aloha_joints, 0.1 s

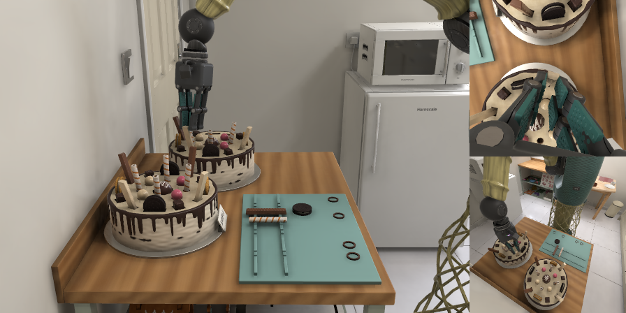R joints 139 12 -6 100 9 -33 -64, 786 -342 171, 13 14 -98, 70 -72 -1, 15. Torso joints 702. Base. Camera 1002 799 512, -26 -90 -35, -96 28 -2
[2.429, 0.204, -0.111, 1.740, 0.158, -0.573, -1.122, 0.14, 0.702, 0.000, 0.000, 0.000]

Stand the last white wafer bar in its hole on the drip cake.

[2.416, 0.213, -0.109, 1.743, 0.155, -0.557, -1.127, 0.10, 0.702, 0.000, 0.000, 0.000]
